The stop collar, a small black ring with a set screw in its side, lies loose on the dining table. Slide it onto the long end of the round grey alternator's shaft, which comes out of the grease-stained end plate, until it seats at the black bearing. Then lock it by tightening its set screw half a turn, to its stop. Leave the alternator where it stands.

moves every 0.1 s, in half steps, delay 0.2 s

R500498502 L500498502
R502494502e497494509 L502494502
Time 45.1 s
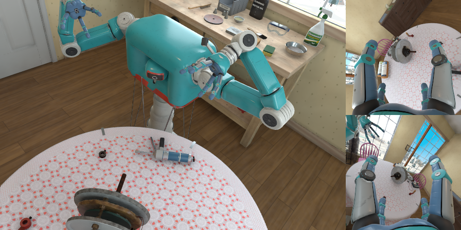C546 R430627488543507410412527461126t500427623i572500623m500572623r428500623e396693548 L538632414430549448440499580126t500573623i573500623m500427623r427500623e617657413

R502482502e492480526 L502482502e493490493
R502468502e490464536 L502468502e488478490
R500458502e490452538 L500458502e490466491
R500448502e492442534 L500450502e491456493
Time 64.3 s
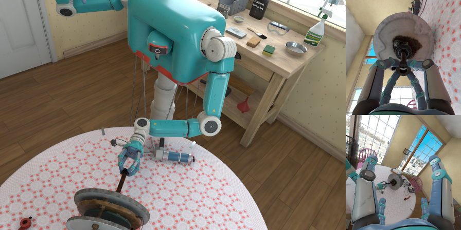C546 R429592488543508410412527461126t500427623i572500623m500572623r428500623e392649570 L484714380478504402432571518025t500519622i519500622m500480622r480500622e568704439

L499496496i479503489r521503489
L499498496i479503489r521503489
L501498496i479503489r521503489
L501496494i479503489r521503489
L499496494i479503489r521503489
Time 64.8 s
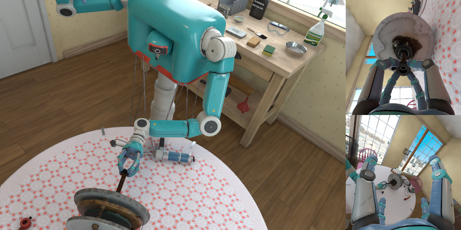C546 R429592488543508410412527461126t500427623i572500623m500572623r428500623e392649570 L484714379478504402432571518025t500519622i519500622m500480622r480500622e567703439

Li479503489r521503489
Li479503489r521503489
Li479503489r521503489
Li479503489r521503489
L500498498i479503489r521503489e501496492
L497498480i479503489r521503489
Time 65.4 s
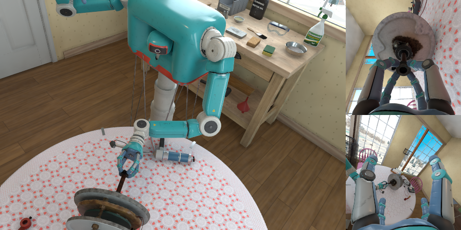C546 R430592488543508410412527461126t500427623i572500623m500572623r428500623e392649570 L484714378478504402432571518025t500519622i519500622m500480622r480500622e567703438

L493498459498500500500i479503489r521503489
L489500447i479503489r521503489
L489500445i479503489r521503489
L492498453i479503489r521503489
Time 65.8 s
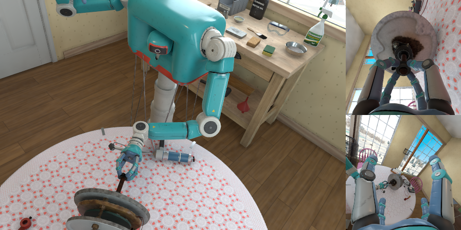C546 R430592488543508410412527461126t500427623i572500623m500572623r428500623e392649570 L482715372478503402432571517025t500519622i519500622m500480622r480500622e564701434

L494498465i479503489r521503489
L496498474i479503489r521503489
L497498482i479503489r521503489
L498496490i479503489r521503489
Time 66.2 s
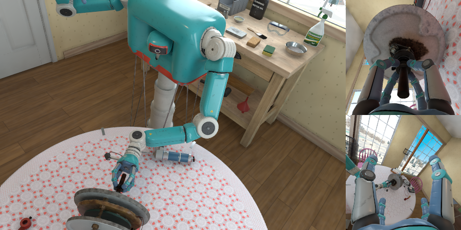C546 R429592488543508410412527461126t500427623i572500623m500572623r428500623e392649570 L480715362478503402431571517025t500519622i519500622m500480622r480500622e561699431

Li479503489r521503489
Li479503489r521503489
Li479503489r521503489
Lt500488494i484502492m500517492r516502493
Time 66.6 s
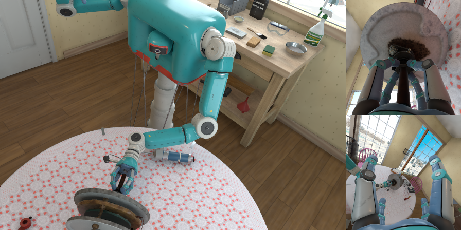C546 R430592488543508410412527461126t500427623i572500623m500572623r428500623e392649570 L480715360478503402432571518025t500519622i519500622m500480622r480500622e561699430

Lt500496498i494501498m500506498r506501498
Lt500501500i501500500m500499500r499500500
Lt500502500i502500500m500498500r498500500
Lt500503500i503500500m500497500r497500500
Lt500504500i504500500m500496500r497500500
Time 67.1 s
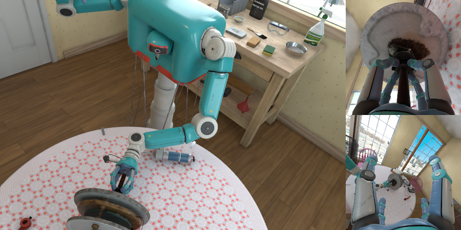C546 R430592488543507410412527461126t500427623i572500623m500572623r428500623e392649570 L480715360478503402432571518029t500521622i521500623m500478623r478500623e561699430

Lt500506500i506500500m500494500r494500500
Li506500500
hold
Lt500501501
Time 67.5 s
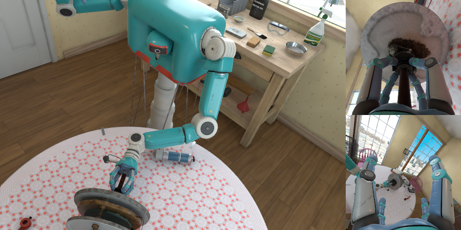C546 R429592488543507410412527461126t500427623i572500623m500572623r428500623e392649570 L480715360478503402431571517040t500527622i526500623m500473623r473500623e560698430

Lt500501501
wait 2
L506486521502502498500
L509472541501502494500e527504504
L512458547501504482500
L509454543503508471500
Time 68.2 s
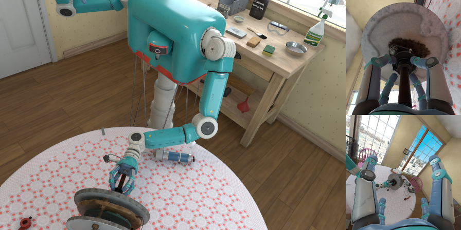C546 R429592488543508410412528461126t500427623i572500623m500572623r428500623e392649570 L481713363477504403433572519043t500529623i529500623m500472623r471500623e563699431

L505456528504510467500
L504464513504510465500
L503470504504510465500
L500476500504508465500
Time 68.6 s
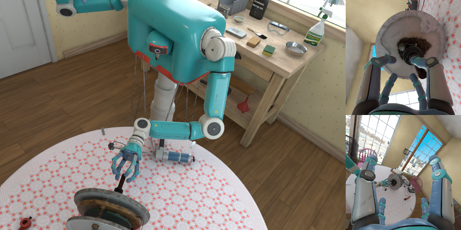C546 R430592488543507410412527461126t500427623i572500623m500572623r428500623e392649570 L482705370473512404451584524043t500529623i529500623m500472623r471500623e569697428

L499478496502508465500
L499480494504510465500e498474466
L499484492504510465500e498470466
L497486492504510465500
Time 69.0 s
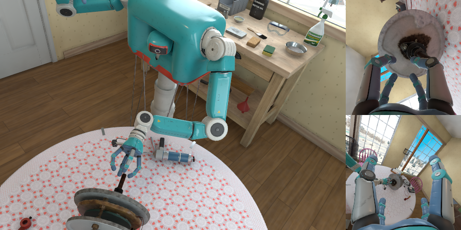C546 R429592488543507410412527461126t500427623i572500623m500572623r428500623e392649570 L482700370472522407476593529043t500529623i529500623m500472623r471500623e570693422

L499488492504508465500
L498490490504508465500
L498492490504510465500
L498496490504510465500
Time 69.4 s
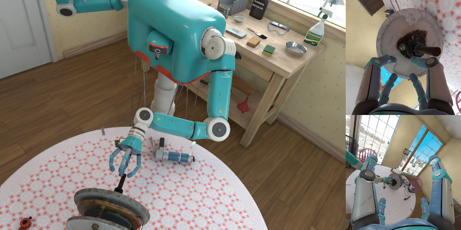C546 R429592488543507410412527461126t500427623i572500623m500572623r428500623e392649570 L481698368473533409504594533043t500529623i529500623m500472623r471500623e568687416

L499498492504510465500
L498498490504508465500
L498500490504508465500
L499500492504510465500
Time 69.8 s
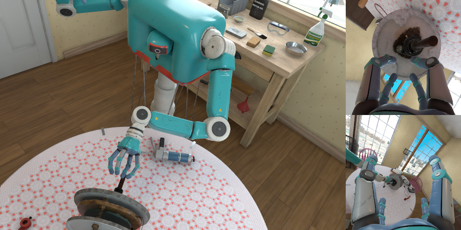C546 R429592488543507410412527461126t500427623i572500623m500572623r428500623e392649570 L481698366477542413532588534043t500529623i529500623m500472623r471500623e565682411

L499502494504510465500e482474479
L499504494504508465500
L499508494504508467500
L497508496505508469500
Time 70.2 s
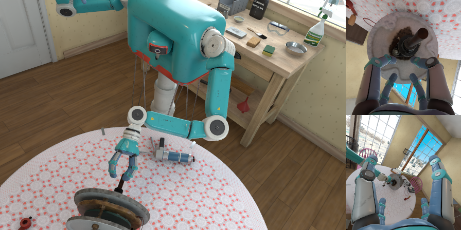C546 R430592488543507410412527461126t500427623i572500623m500572623r428500623e392649570 L481699364483551415556575534043t500529623i529500623m500472623r471500623e561677407

L500506498504506475500
L500502498503504483500
L500502500502502489500
hold
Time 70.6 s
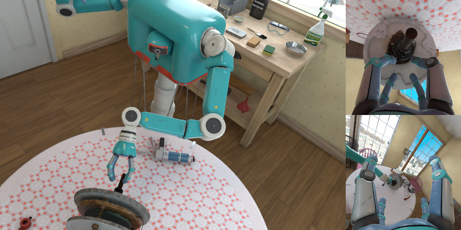C546 R429592488543507410412527461126t500427623i572500623m500572623r428500623e392649570 L480701363491556418573560533043t500529623i529500623m500472623r471500623e558674406

hold
L502496500
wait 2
L500498498t500491500i493500501m500507501r508500501
L499500492498500498500t500488500i489500501m500511501r511500501
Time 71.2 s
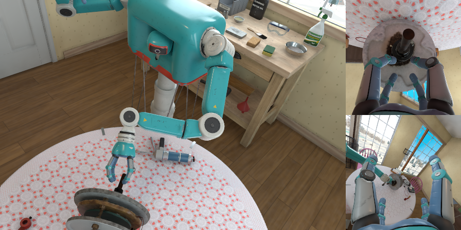C546 R429592488543508410412527461126t500427623i572500623m500572623r428500623e392649570 L480702363492557418575558533043t500529623i529500623m500472623r471500623e557674406

L498500490497502496500t500495500i496500500m500504500r504500500
L498500490499502494500t500494497i490500496m500510496r510500496
L500500490499500494500t500498500i496500500m500504500r504500500
L498502490499500496500t500494498i492500497m500508497r509500497
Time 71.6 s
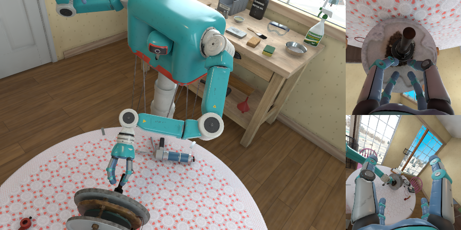C546 R429592488543508410412527461126t500427623i572500623m500572623r428500623e392649570 L480702361493556418576557532027t500520623i521500623m500479623r479500623e556674406

L499500492t500490495i486500493m500514493r514500493
L499500494500500498500t500501501i501500501m500499501r499500501
L501502496t500499500i497500499m500503499r503500499
L502506500t500495498i492500496m500508496r508500496
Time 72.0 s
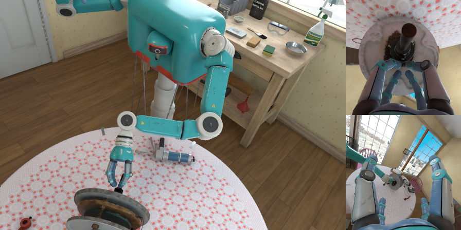C546 R429592488543508410412527461126t500427623i572500623m500572623r428500623e392649570 L479703359494556417578555532007t500511619i510500619m500491619r491500619e555673406

L502508502t500503502i505500503m500495503r495500503
L500506502m500492504r492500504
L500504500
L502504500
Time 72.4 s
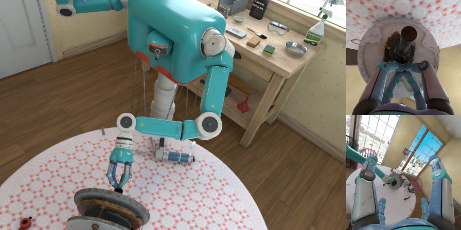C546 R429592488543508410412527461126t500427623i572500623m500572623r428500623e392649570 L480705358495556417578554532010t500513621i511500620m500489621r489500621e555674406

hold
hold
L500496502
hold
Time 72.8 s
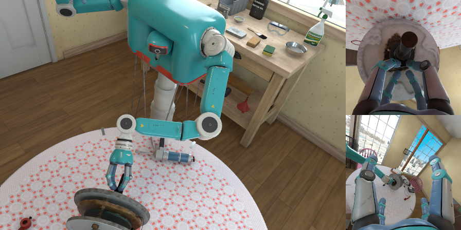C546 R429592488543508410412527461126t500427623i572500623m500572623r428500623e392649570 L479706358495556417578554532020t500517623i517500623m500483623r483500623e555674406

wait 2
L500498502t500498499i497500499m500502499r502500499
L500500502t500494497i492500496m500506497r507500497
L502502502t500499500i498500500m500501500r501500500
Lt500497499i495500498m500504498r504500498
L503500504m500503499r503500499
Lt500497499i496500498m500504499
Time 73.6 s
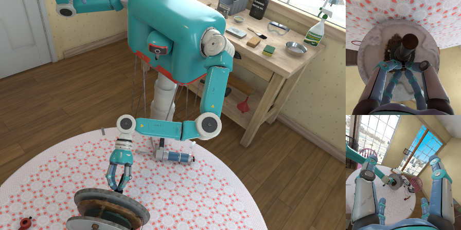C546 R429592488543508410412527461126t500427623i572500623m500572623r428500623e392649570 L479707358494556417578554532014t500514622i513500622m500486622r487500622e555674406

Lr503500499
L500496502500502500500
L500496502500508500500t500497499i497500499m500501500
L502496502500516500500i496500499
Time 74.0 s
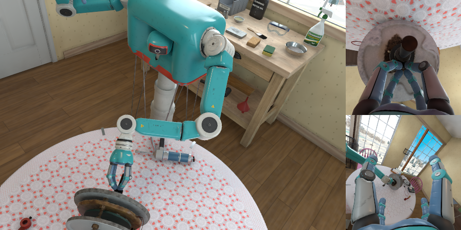C546 R429592488543508410412527461126t500427623i572500623m500572623r428500623e392649570 L479707359494556417578554531009t500513622i512500621m500490621r490500620e555675406

L504496499502526500500m500501500r501500500
L504496499502534502500
L504496499502536502500t500497499m500501499r501500500e555478487
L504498501502538502500i495500498
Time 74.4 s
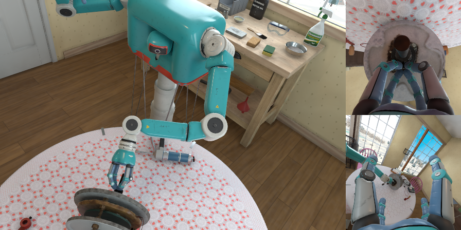C546 R429592488543507410412527461126t500427623i572500623m500572623r428500623e392649570 L479707358479557420582554517008t500512622i512500622m500491621r491500620e563673405

L504498501502538502500
L504496501504538501500
L504496499504536501500
L502498500502536502500
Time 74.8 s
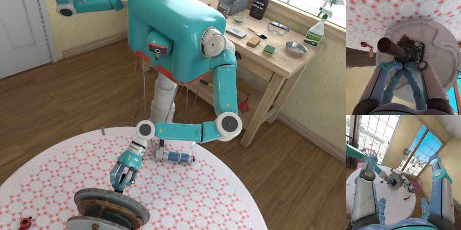C546 R430592488543507410412527461126t500427623i572500623m500572623r428500623e392649570 L479707359457558431584554494008t500512622i511500622m500491620r491500620e574667402

L502498500502536502500
L504496499502534502500
L502496500502528502500
L502496500502520502500
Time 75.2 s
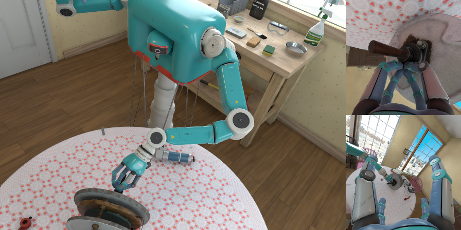C546 R430592488543507410412527461126t500427623i572500623m500572623r428500623e392649570 L479707359440559446579555473008t500512622i511500622m500491620r491500620e581661400

hold
L502498502500504500500
hold
hold
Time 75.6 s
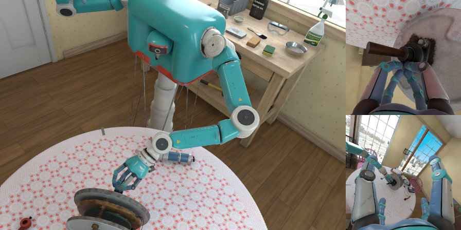C546 R430592488543507410412527461126t500427623i572500623m500572623r428500623e392649570 L479707359435559452576556466008t500512622i511500622m500491620r491500620e583658400

Li496500498
L500496502t500499499i498500499
Lt500501500i501500500m500499500r499500500
Lt500502500i502500500m500498500r498500500
Lt500502500i503500500m500497500r497500500
Lt500502500m500499500
hold
